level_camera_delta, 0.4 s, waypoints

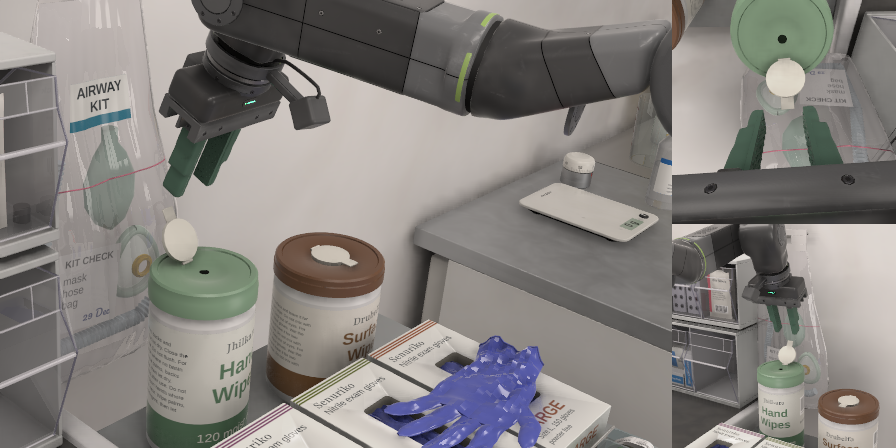R -103 340 845, -32 92 22, -57 0 -82, 32. Camera 1584, 4 41 91, 99 -10 0

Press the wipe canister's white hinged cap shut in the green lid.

R465526521501500502468
